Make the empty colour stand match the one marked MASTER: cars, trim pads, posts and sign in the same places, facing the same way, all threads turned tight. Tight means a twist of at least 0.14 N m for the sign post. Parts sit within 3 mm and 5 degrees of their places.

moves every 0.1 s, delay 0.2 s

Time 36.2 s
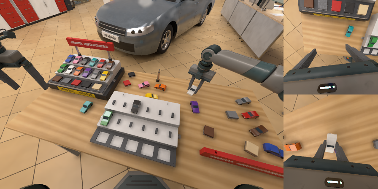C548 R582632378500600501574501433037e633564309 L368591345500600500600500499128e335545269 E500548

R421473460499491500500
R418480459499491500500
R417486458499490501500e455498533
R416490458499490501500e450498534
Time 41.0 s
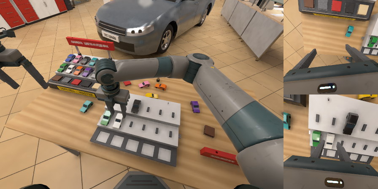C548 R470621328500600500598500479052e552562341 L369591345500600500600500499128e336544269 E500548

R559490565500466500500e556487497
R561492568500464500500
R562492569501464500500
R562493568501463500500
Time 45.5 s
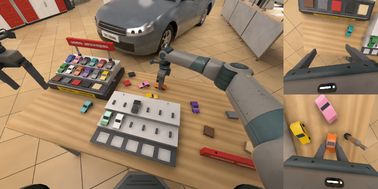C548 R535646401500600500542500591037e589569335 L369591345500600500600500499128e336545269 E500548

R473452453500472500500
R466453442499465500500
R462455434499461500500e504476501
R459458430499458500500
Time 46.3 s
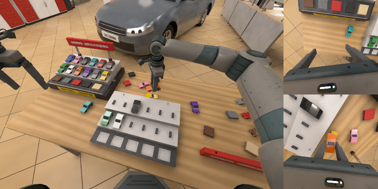C548 R515620370500600501477499597037e594557335 L369591345500600500600500499128e336545269 E500548

R453488421499452500500
R453490421499452500500
R455491423499454500500e453494510
R458493428499457500500
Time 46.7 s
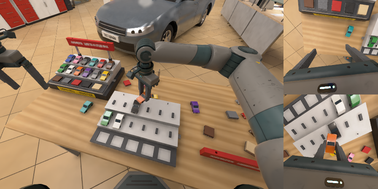C548 R500615346500600501433500574037e586554338 L369591345500600500600500499128e336545269 E500548

R466503440499465500500
R475517455499473500500
R485535472499483500500
R492548485
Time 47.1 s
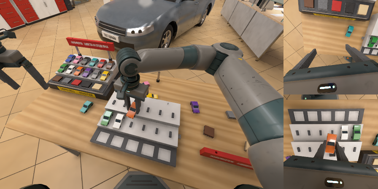C548 R487614325501600501407500538037e571553341 L369591345500600500600500499128e336545269 E500548

R497549493
R499541496
R501526498
hold
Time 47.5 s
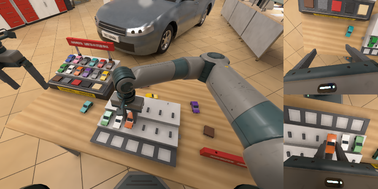C548 R484628320501600499404501527037e566561341 L369591345500600500600500499128e336545269 E500548

R501504499
hold
hold
hold
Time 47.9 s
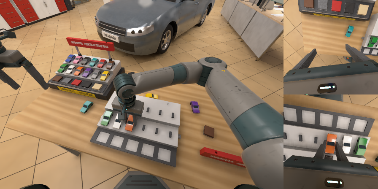C548 R484633320501600500404501527037e566566340 L369591345500600500600500499128e336545269 E500548

hold
R501500499
R501502499
R501504499
R501506499
R501507499
R501507499
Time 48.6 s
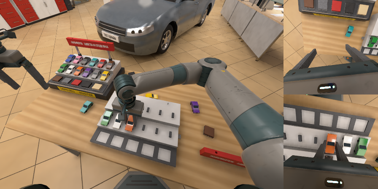C548 R484634320501600500404501527037e566567340 L369591345500600500600500499128e336545269 E500548

R501506499
hold
hold
hold
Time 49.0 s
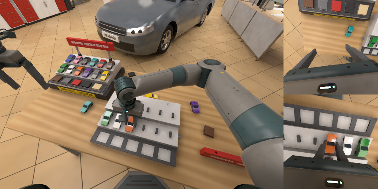C548 R484637320501600500404501527037e566568340 L369591345500600500600500499128e336545269 E500548

R500500499500500501515
hold
hold
hold
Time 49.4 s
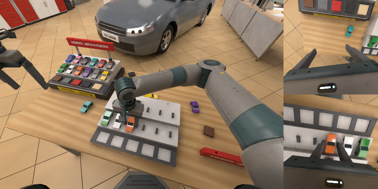C548 R484637320500600500404500527052e566569340 L369591345500600500600500499128e336545269 E500548

R501499499
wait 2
R501490499
R502479500
R504463501
R509454502500499500500
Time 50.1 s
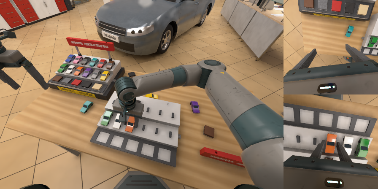C548 R484636320500600500404500527052e567569340 L369591345500600500600500499128e336545269 E500548

R523455506
R539464512500497500518
R558477519500496499500
R572488523500495500500
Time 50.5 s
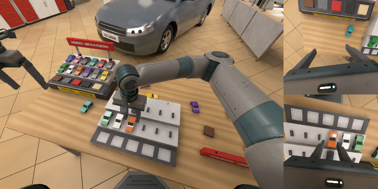C548 R488623322499600500404499526052e569560341 L369591345500600500600500499128e336545269 E500548

R580496526500495500500
R583500526500495500500
R584502527500495499500
R584503527500495499500
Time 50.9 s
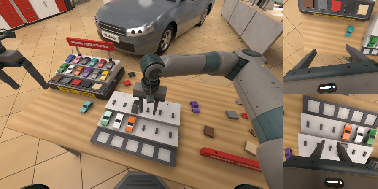C548 R509619329499600500402499521057e591557336 L369591345500600500600500499128e336545269 E500548

R584504527500495499500
R584505527500495499500e568497454
R585505527500495499500
R585505527501495500500
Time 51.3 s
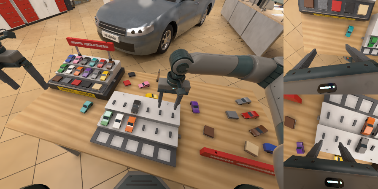C548 R535620338499600500401500516070e616557324 L369591345500600500600500499128e336545269 E500548

R584506528501495500500
R582510527501495500500
R575519524500496499500
R564528520500496499500e523508470
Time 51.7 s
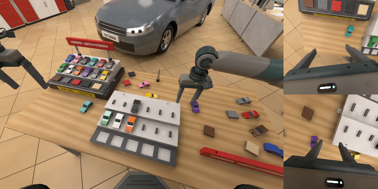C548 R562621347499600500401499510070e635556308 L368591345500600500600500499128e336545269 E500548

R548531515e515509479
R533527510e509506487
R519518505501499499500e504505494
R509509502
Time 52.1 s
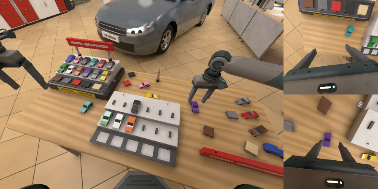C548 R581631353499600499400500506070e644559297 L368591345500600500600500499128e335545269 E500548

hold
hold
hold
R500506500
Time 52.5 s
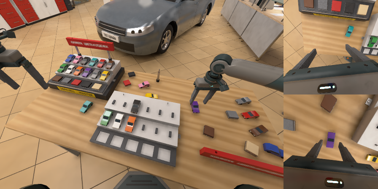C548 R584633354500600500400500505070e645560295 L368591345500600500600500499128e336545269 E500548

R500513500
R500523500
R501530500
R501530499
R501526499
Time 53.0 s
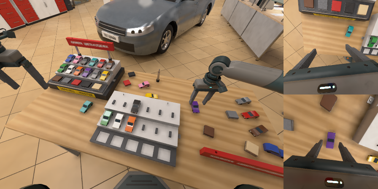C548 R584637354500600500400500505070e645561295 L368591345500600500600500499128e336545269 E500548

R500516499
R500508499
hold
hold
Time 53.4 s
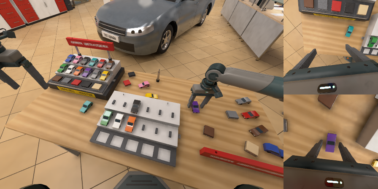C548 R584645354500600499400500506070e644565295 L368591345500600500600500499128e335545269 E500548

hold
R500499499500500501460
R500499499500500501460
R500499499500500500460
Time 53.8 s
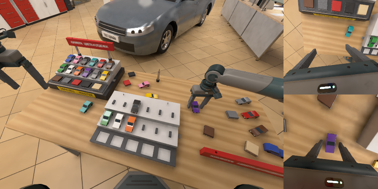C548 R584646354500600500400500506070e644565295 L368591345500600500600500499128e336545269 E500548

R501499500500500500463
hold
hold
R500499499
hold
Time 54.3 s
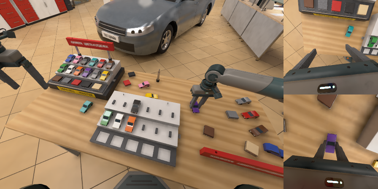C548 R584646354500600500400500506037e644565295 L368591345500600500600500499128e336545269 E500548

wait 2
R499490498
R496478497501501500500
R486460492
R474448486500502500500
R458442479499503500500e487477520
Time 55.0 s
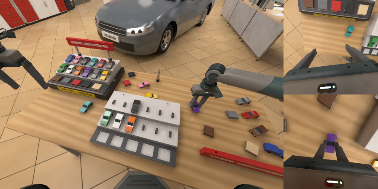C548 R584644354500600500400500506037e644564295 L368591345500600500600500499128e335545269 E500548

R445443473499504500500
R432456467499505500500
R424470462499506500500
R419482459499506500500
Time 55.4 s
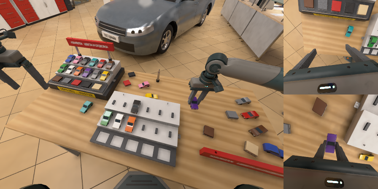C548 R573628349500600501400500509037e642559300 L368591345500600500600500499128e335545269 E500548

R417488458499506500500e444497552
R416491458500506500500e437496553
R416493457500506500500
R416492457500506501500
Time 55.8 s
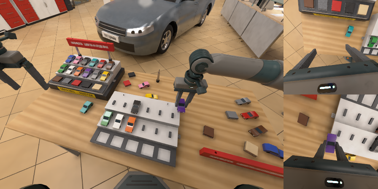C548 R548620338500600500401500515037e629557314 L368592345500600500600500499128e336545269 E500548

R417493458499506501500
R422497461499506501500
R431504465499505501500
R450521474500504501500
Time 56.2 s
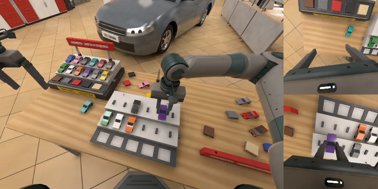C548 R521618325501600501402501522037e605555330 L369591345500600500600500499128e336545269 E500548

R468537482
R485543490
R494538495
R499525498
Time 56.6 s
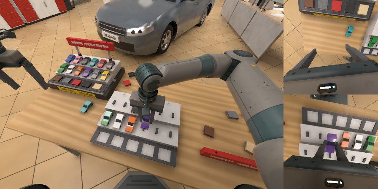C548 R503623316501600500404501527037e584559338 L369591345500600500600500499128e336545269 E500548

hold
R500504499
hold
hold
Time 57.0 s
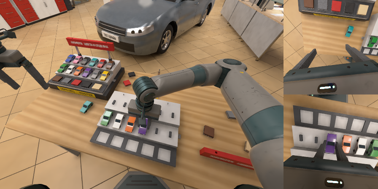C548 R501633315500600500404500527037e582567337 L369591345500600500600500499128e336545269 E500548

hold
R501500500
R501501500
R501503500
R501504500
R501506500
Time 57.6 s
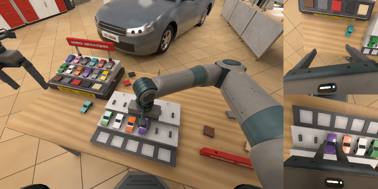C548 R501633316500600500404500527037e583567337 L369591345500600500600500499128e336545269 E500548

R501506499
R501507499
R501506499
hold
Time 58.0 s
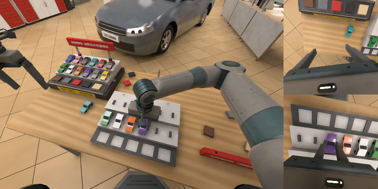C548 R501635316500600500404500527037e583568337 L369591345500600500600500499128e336545269 E500548

hold
hold
R501500499500500500515
hold
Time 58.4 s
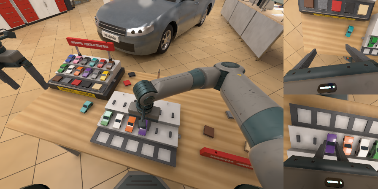C548 R501637316500600500404500527037e583569337 L369591345500600500600500499128e336545269 E500548

hold
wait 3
R500489499
R501478500
R504462501500501500500
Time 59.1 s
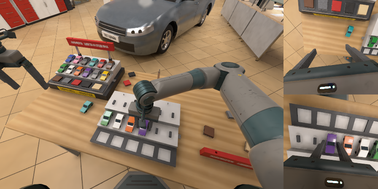C548 R501637316500600500404500527052e583569337 L369591345500600500600500499128e336545269 E500548

R511454502500502500500
R526458506500505500500
R545470511500508500518
R564485518500512500500
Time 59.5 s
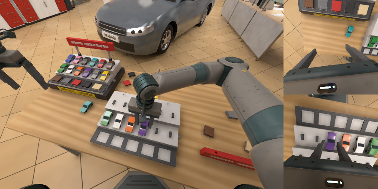C548 R502628316500600500404500528052e584563338 L369591345500600500600500499128e336545269 E500548

R578495522500515500500
R586500524500517500500
R589502525500518500500
R589503525500518499500
